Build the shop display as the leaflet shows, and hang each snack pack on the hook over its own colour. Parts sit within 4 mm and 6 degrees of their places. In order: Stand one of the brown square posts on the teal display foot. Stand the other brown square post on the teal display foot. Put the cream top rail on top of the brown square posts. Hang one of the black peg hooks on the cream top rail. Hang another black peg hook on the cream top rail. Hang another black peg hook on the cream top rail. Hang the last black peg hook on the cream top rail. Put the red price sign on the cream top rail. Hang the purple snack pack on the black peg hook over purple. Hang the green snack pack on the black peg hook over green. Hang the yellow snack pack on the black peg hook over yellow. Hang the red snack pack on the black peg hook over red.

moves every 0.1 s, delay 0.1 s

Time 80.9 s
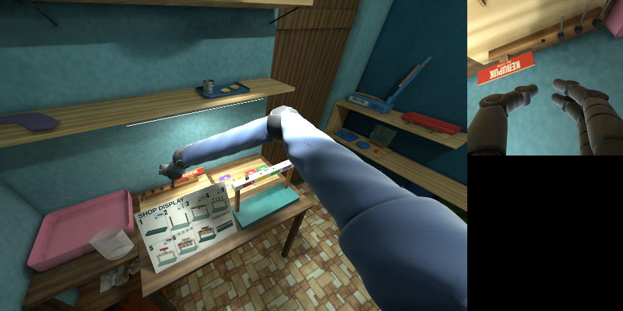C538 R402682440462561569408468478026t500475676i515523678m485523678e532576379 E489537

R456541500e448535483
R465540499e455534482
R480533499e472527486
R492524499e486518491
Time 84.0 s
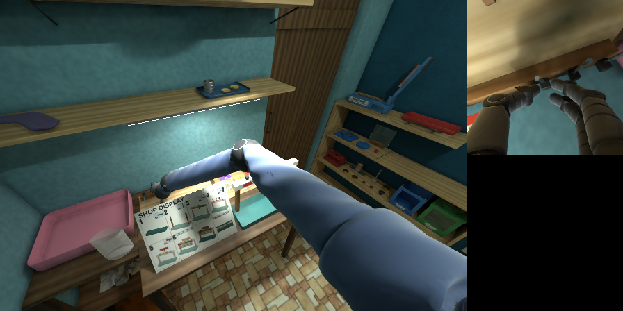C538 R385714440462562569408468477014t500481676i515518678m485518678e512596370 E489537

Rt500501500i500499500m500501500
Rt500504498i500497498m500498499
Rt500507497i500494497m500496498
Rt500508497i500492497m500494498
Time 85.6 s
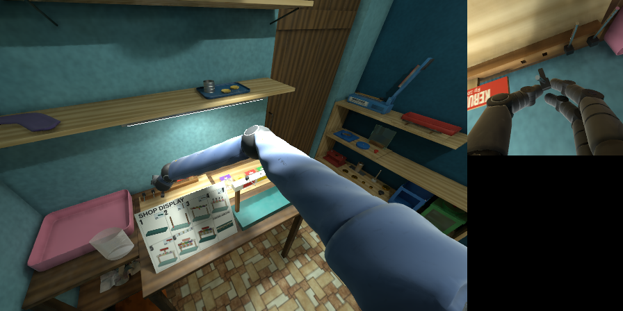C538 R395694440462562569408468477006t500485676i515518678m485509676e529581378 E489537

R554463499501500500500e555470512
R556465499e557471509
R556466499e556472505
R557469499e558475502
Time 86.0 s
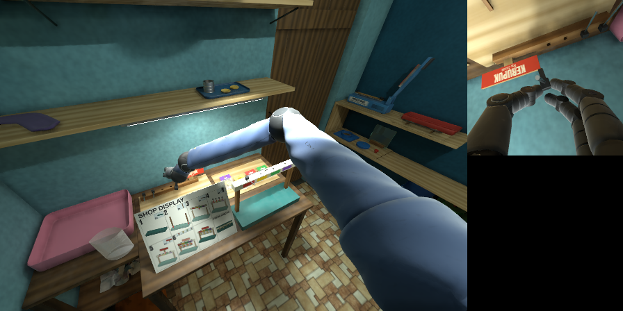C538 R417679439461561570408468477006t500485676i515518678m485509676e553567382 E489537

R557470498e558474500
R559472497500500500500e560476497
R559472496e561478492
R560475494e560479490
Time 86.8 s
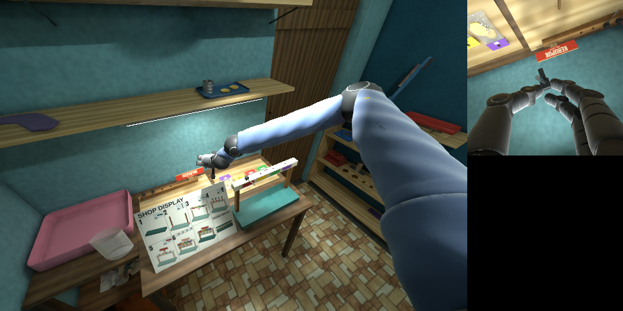C538 R467657436461560570408468477005t500485676i515518678m485509676e603548373 E489537

R562482486e563488471
R562485484499500499500e563491467
R560485483e563495463
R560487481t500506498i500489496e563500459
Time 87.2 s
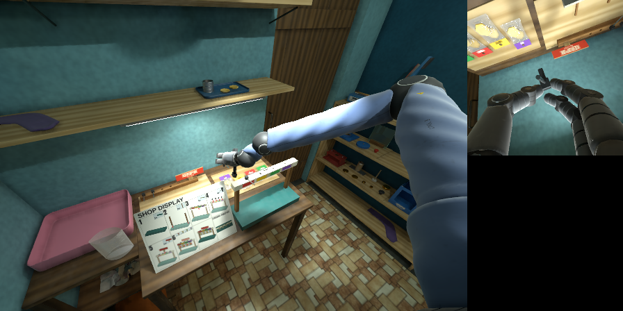C538 R493649430462560570408468477005t500486676i515518679m485509676e629543360 E489537

R560489480e561501455
R560490479t500505498e561502449
R559492479499500499500i500490496m500501500
R552494481e553519447
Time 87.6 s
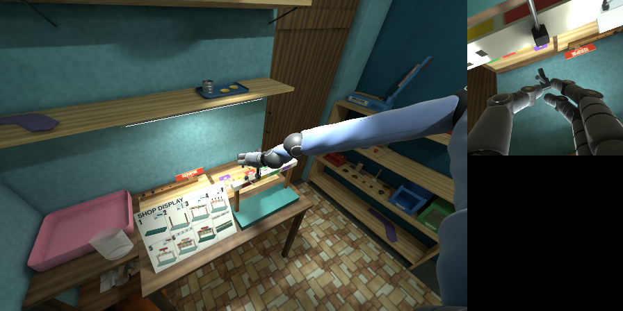C538 R519645422462561570408469477005t500485676i515517679m485509676e654544340 E489537

R543499483e545525451
R528505489t500506498i500490496
R513508495t500507497i500489496m500499500
R503508498
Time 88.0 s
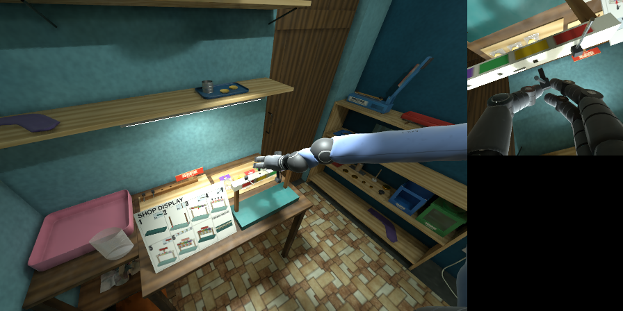C538 R535646417462561569408469477006t500485676i515517678m485509676e666551327 E489537

R500505499
hold
hold
R500498498
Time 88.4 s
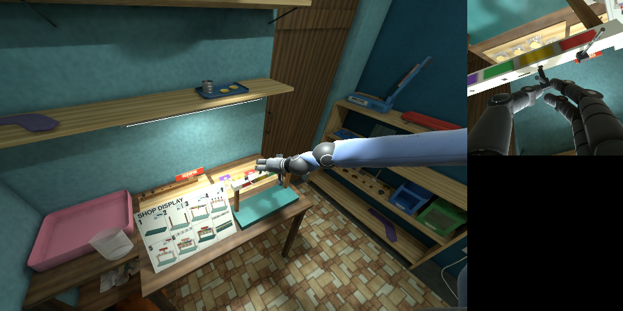C538 R536648417463562569408469477005t500485676i515517678m485508676e667552325 E489537

hold
R499499499
hold
hold
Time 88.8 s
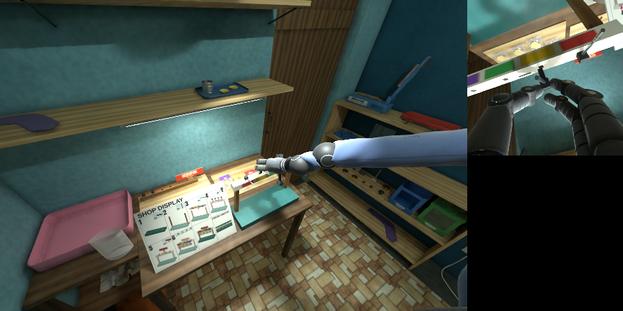C538 R536649417463562569408469478005t500485676i515517678m485508676e667552326 E489537

hold
R499498498
R498498498
hold
hold
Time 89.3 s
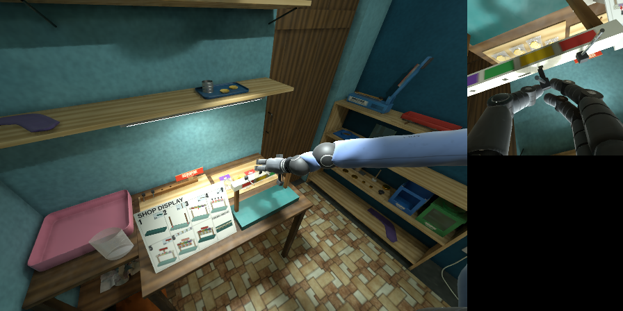C538 R535648417463562569408469478005t500485676i515517678m485508676e667552326 E489537

hold
R499499498501499502500
R500500498503497506500
R501501498504497508500
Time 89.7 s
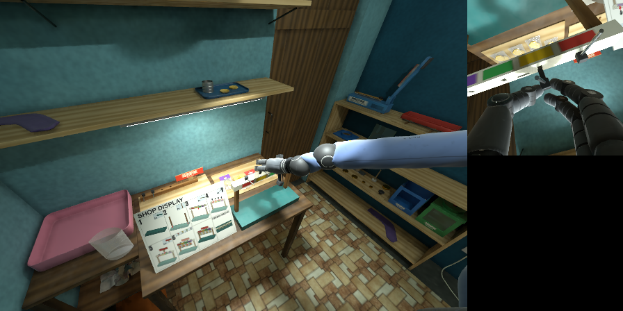C538 R536649416459559570409466476005t500485676i515517678m485508676e669554323 E489537

R501500498
R500501499501499502500
R497502499
R498503499e503508497
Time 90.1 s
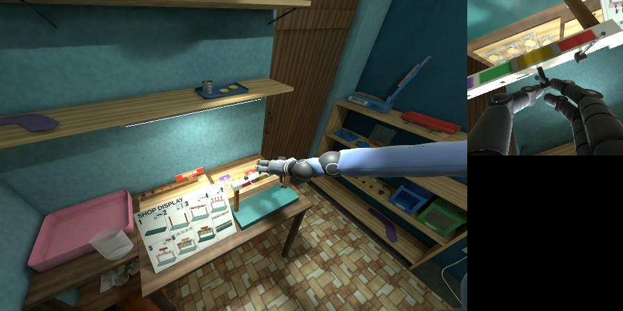C538 R535650416455556570411463473005t500485676i515517678m485508676e670557321 E489537

R499503499e503509496
R500504498e503509496
R500498498e501498499
Rt500505499i500487496
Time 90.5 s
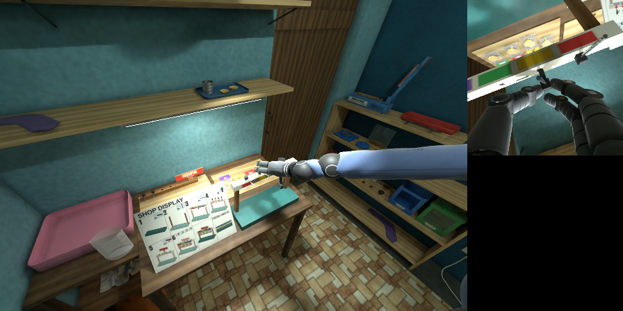C538 R536651416455556570411462473005t500486676i515518679m485508676e671559321 E489537

hold
hold
hold
Rt500507497i500489496
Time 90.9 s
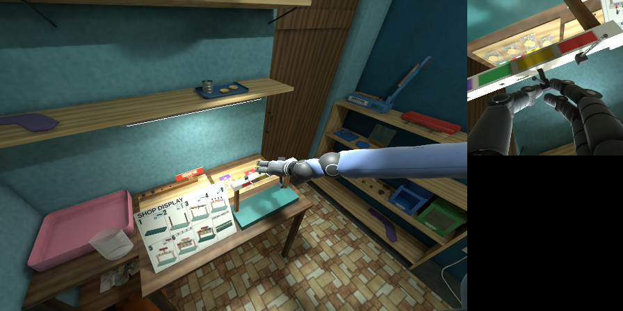C538 R536650416455556570411463473005t500485677i515516679m485508676e671558320 E489537

R499496498t500505498i500492497m500502501
R499494499t500504498i500493497m500503501
R499493499t500503499i500494497
R499494499
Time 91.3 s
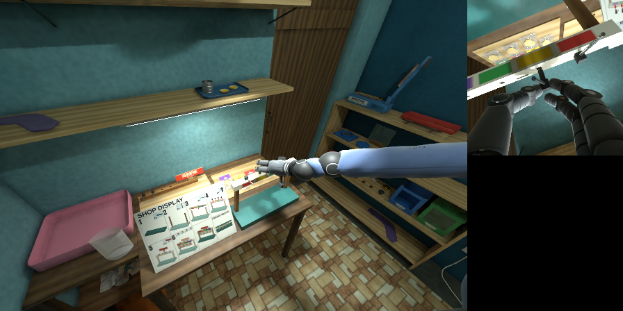C538 R536649416455556570411463473006t500484677i515516678m485511677e671557320 E489537

Ri500493497
R499497499t500506497i500492497m500499499
Rt500507497m500498499
Ri500492497
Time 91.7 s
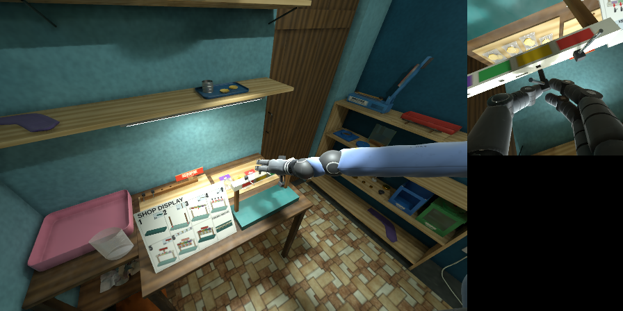C538 R536648416455556570411463473005t500485676i515516678m485510676e671557320 E489537

Rt500507497i500490496m500498499
hold
hold
R498500499499501499500m500499500
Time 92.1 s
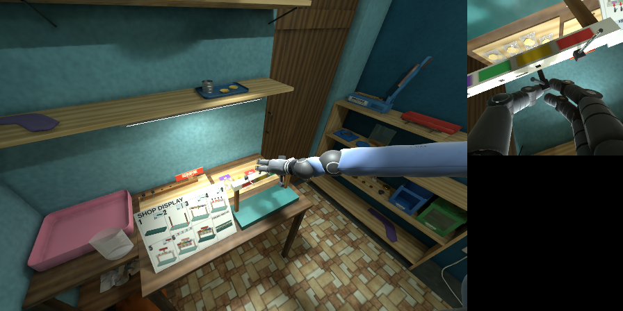C538 R536648416455556570411463473004t500486676i515515678m485509675e671557320 E489537

R497501500497504496500
R496502501495505495500
R497502500497503496500
R499503499499501498500
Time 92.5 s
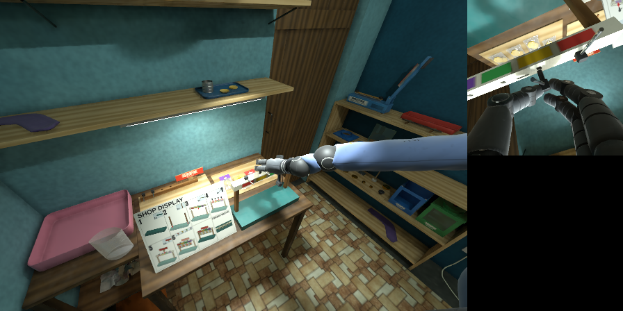C538 R535650417461561569408466479003t500486676i515515677m485508675e668555325 E489537

R500502498
R500502498
R499503499
R499505499
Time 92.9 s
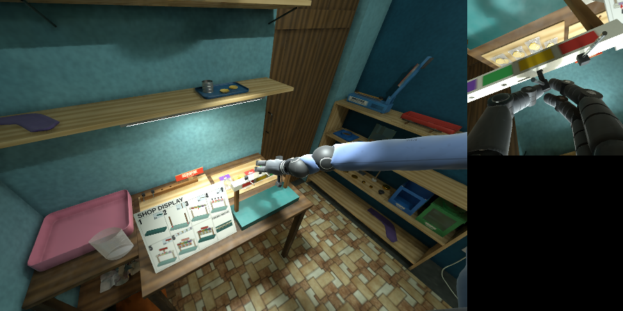C538 R535651417462561569408466479002t500487675i515515677m485508675e667555326 E489537

R499498499
hold
hold
hold
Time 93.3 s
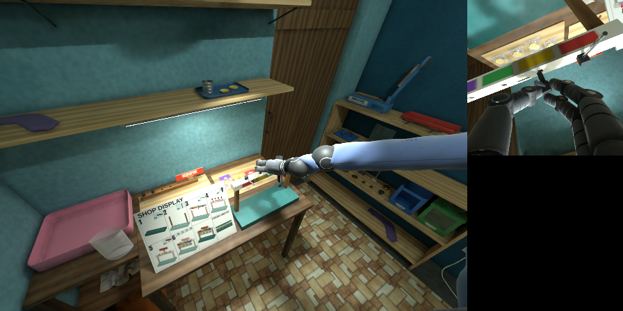C538 R535651417462561569408466479003t500486675i515516678m485508675e667555326 E489537

hold
hold
R499496499
R499493499
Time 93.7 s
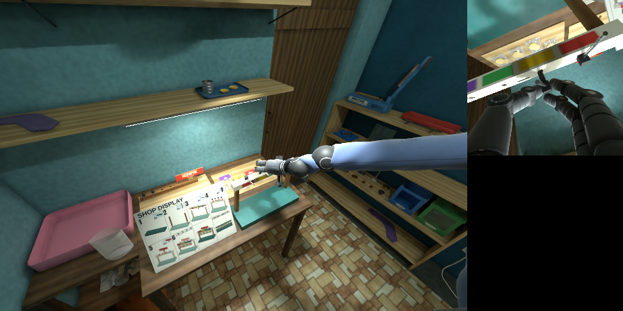C538 R535651417462561569408466479004t500486676i515516678m485508675e667555326 E489537

R499493498
hold
R499497499
hold
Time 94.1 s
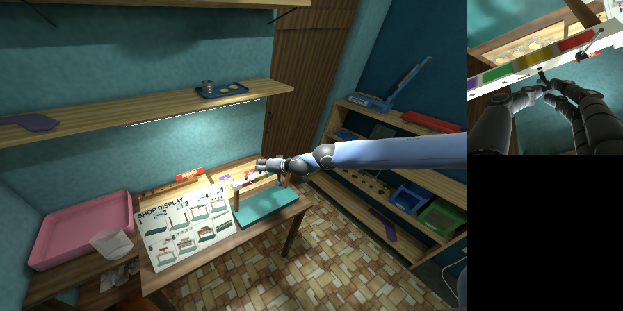C538 R535649417462561569408466479005t500485676i515517678m485508675e667555325 E489537

hold
hold
R499499499499499501500
R500501501497496504500
R501502501497495504500
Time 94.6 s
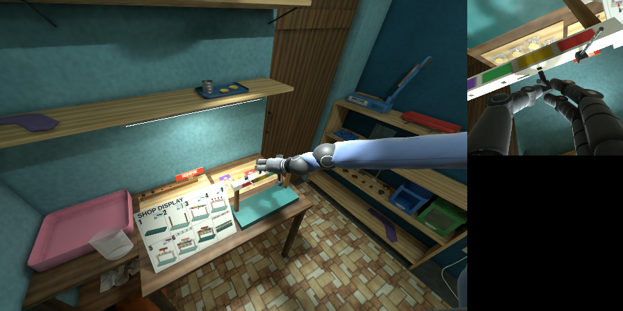C538 R535650417459562567409464478005t500485676i515517678m485508675e668555324 E489537

R500502500498497502500
R499502499
R498503499
R499503499
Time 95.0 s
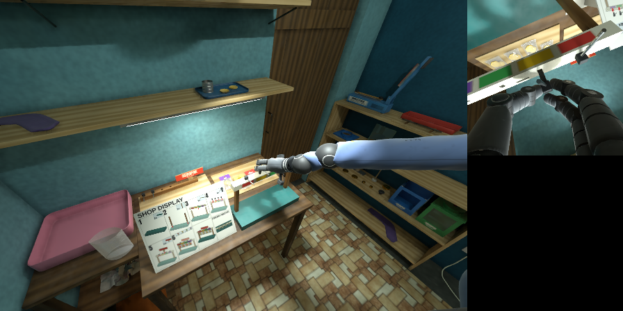C538 R535651418456562565411462476005t500485676i515517678m485508675e669556323 E489537

R500504498
R500504498
R499504499
R499504499
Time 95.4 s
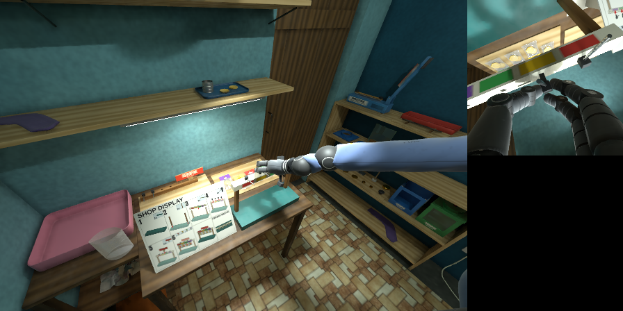C538 R536654418456562565411462476005t500485676i515517678m485508675e669557324 E489537

R499504499
R499504498
R498504498
R499505498
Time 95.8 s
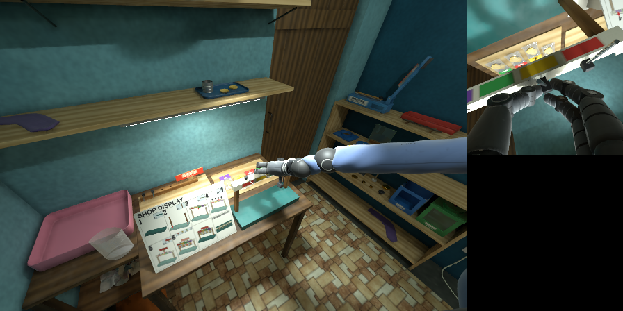C538 R536656418456562565411462476005t500485676i515517678m485508675e668558324 E489537

R499504499e500500502
R499498499e502501499
hold
hold
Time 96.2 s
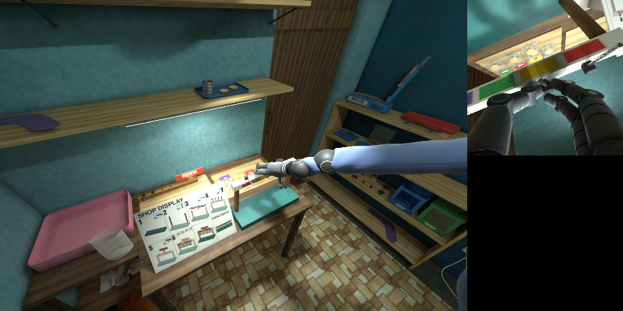C538 R536657418456562565411462476004t500486676i515518678m485508675e668558324 E489537

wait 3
R499498498t500505498
R499497498t500502499i500495498
R500495497t500499500i500501500
R500492497t500499500i500502500m500502500
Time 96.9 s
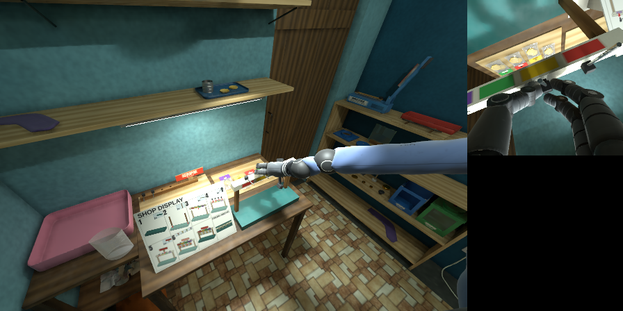C538 R536656417456562565411462476006t500484676i515518678m485508675e668558324 E489537

R501486495t500498500i500503500m500504500
R501480494t500496500i500504500m500505500
R493479495t500492500i500506500m500510501
R480482498i500504500m500510502
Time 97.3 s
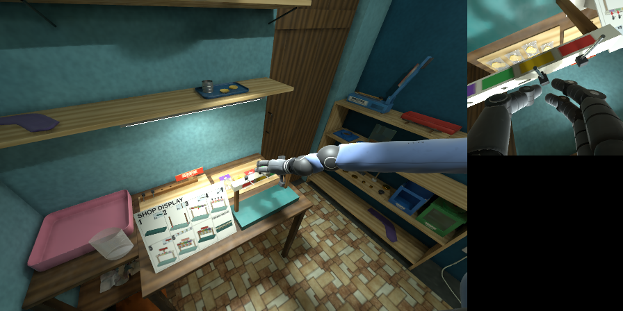C538 R535649416456562565411462476015t500480676i515523678m485513675e670556322 E489537

R463486503i500501499m500509502e478491530
R450488508i500499500m500506502e466489543
R440491511e455489552
R436494512e450492551
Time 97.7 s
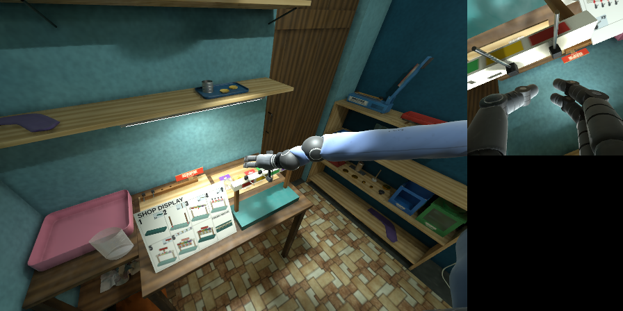C538 R516645419456562565411461476025t500476676i515524678m485522678e655551339 E489537

R435497512t500499501e446494549
R436500512m500501500e443498547
R436504513501500499500e441500542
R437508513e439502539
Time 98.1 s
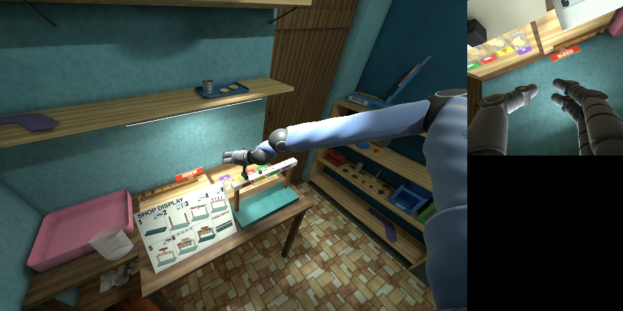C538 R489645425456562565411462476026t500475677i515524678m485523678e631549360 E489537

R437511513501500499500e438507536
R437513513501500499500e437511533
R438516513501500499500e438515528
R438519512501501499500e436518524
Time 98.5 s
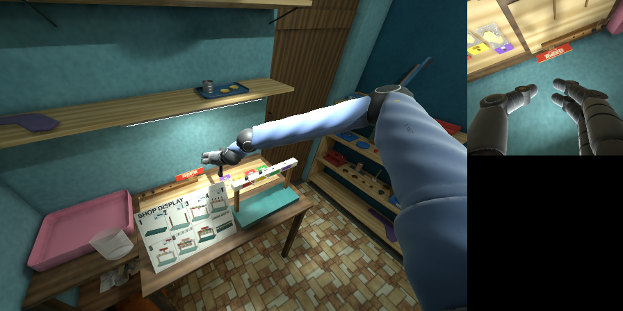C538 R462652431457562565410463476027t500475677i515524678m485524678e603553374 E489537

R439520511502501499500e436518521
R439522510e437519516
R440524509502500499500e438522512
R441527507501500498500e437526508
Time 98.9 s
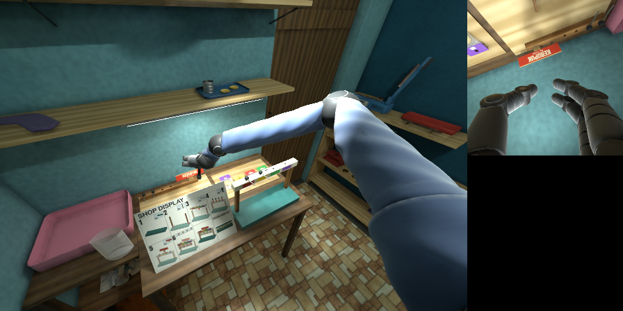C538 R437662436458562567410465476027t500475677i515524678m485524678e576561381 E489537

R441528506501501498500e436528505
R442529505e438529501
R442531502502501499500e438529498
R443532500e438530494
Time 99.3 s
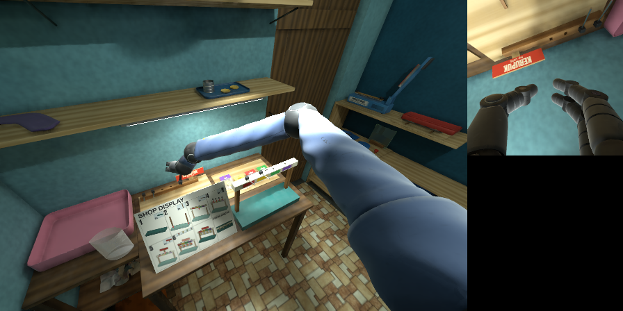C538 R412675439461562567408467477027t500475677i515524678m485524678e549572382 E489537

R444532498e439530490
R445533496501501499500e438532486
R445534493e438533482
R446535491e440533479
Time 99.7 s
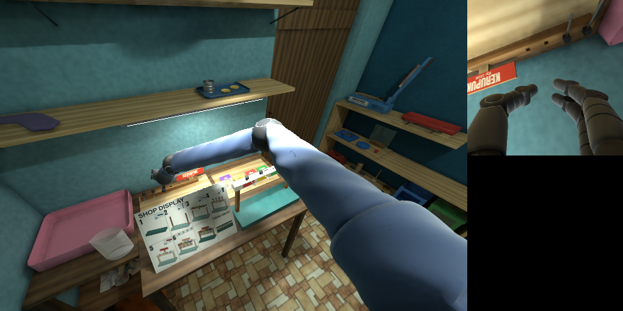C538 R388690437462562568408469478027t500475677i515524678m485524678e523584376 E489537

R454531490501500500500e448530478
R464526490502501500500e458526479
R479521493e472520484
R491517496
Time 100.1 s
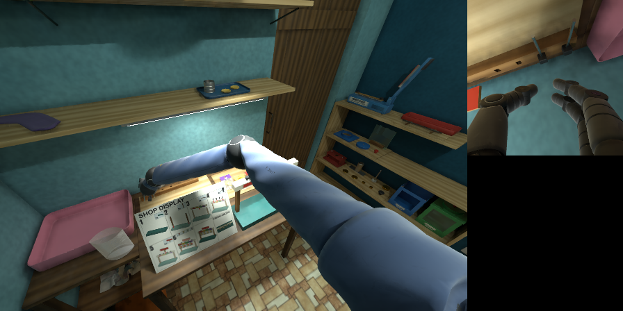C538 R373702434463562569407469478026t500475677i515524678m485524678e505594368 E489537

R499510500
R501505499
hold
hold
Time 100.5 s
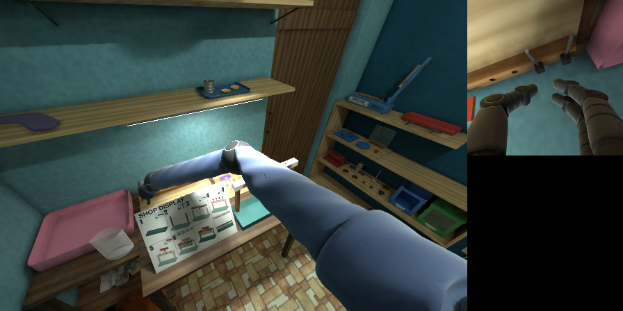C538 R372705433463561570407469478026t500475677i515524678m485524678e504596367 E489537

R500499499
hold
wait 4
R501499500
hold
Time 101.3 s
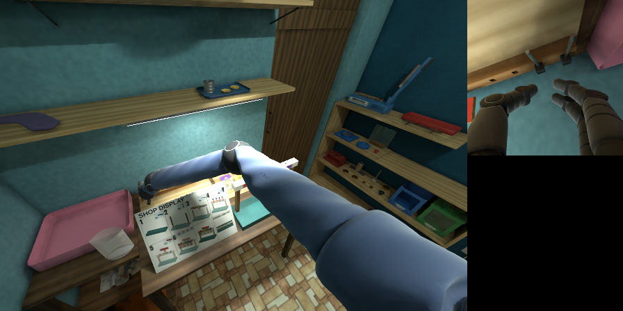C538 R372705434463561570407469478026t500475677i515524678m485524678e504596367 E489537

hold
R500499499
hold
R500500498
R500507497500499500500
R500515497
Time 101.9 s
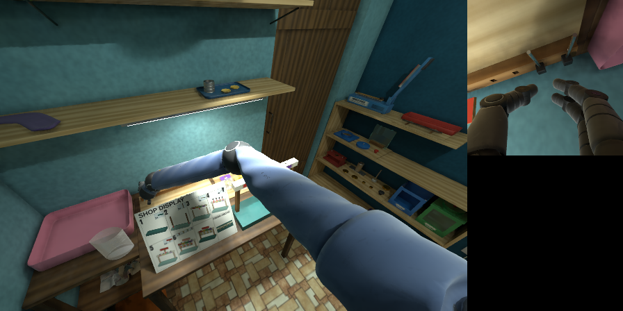C538 R372707434463562569408469478026t500475677i515524678m485524678e504597367 E489537

R500519498499499500500
R500517498e493510494
R500509498
R500502498
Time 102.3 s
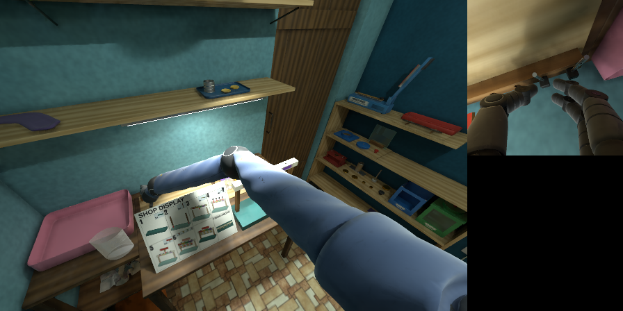C538 R372714433462562569408469477026t500475677i515524678m485524678e502600365 E489537

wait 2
Rt500506500i500494500m500492500
R499500499501500500500m500490500
Rt500506500i500494500m500495500
R500499498t500506500i500494500m500495500
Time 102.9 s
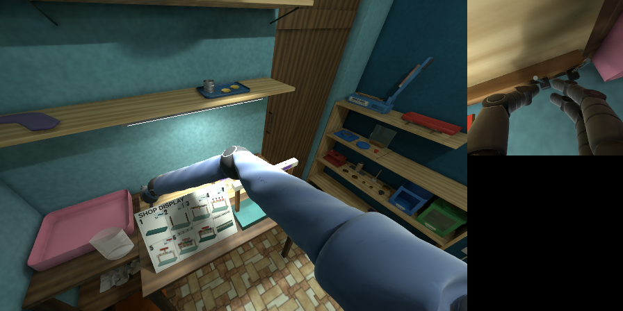C538 R372714433462562569408469477016t500480677i515519678m485517678e502601365 E489537

Rt500503499i500498499m500498499
R500498499t500506497i500495498m500495498
Rt500508496i500493497m500494498
Rt500509497i500492497m500494498
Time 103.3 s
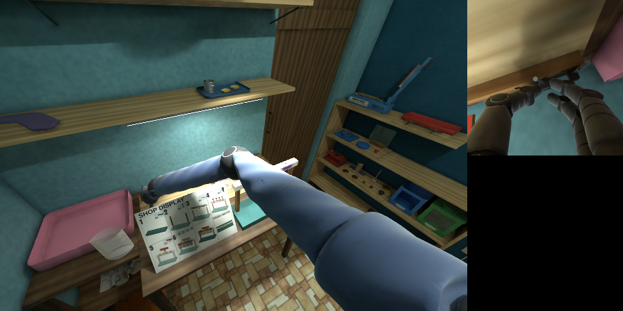C538 R372714433462562569408469477009t500483676i515517678m485513677e502601365 E489537

R500494499i500491497
R500485499
R500478499i500490497m500498500
R501476499i500489496
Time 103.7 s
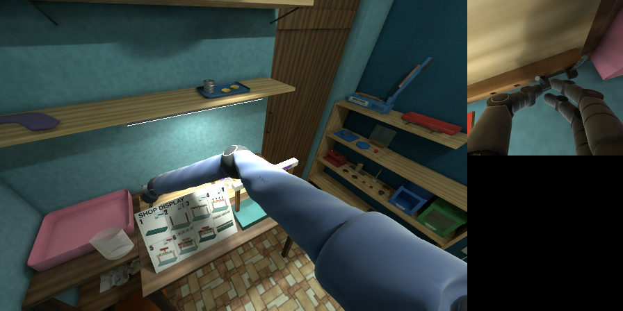C538 R372710433462561569408469477005t500485676i515517678m485508676e504598367 E489537

R505473499e509484508
R514469501e517480512
R526464502501500500500e529478516
R539460504e544474520
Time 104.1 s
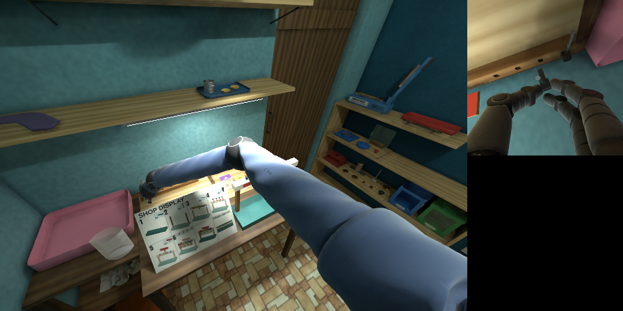C538 R377698433462561569408469477004t500485676i515517678m485507676e513589372 E489537

R548459504502500501500e551471520
R553460505503500502500e555470518
R554462505504500502500e556470515
R555464505504500502500t500506498e556472511
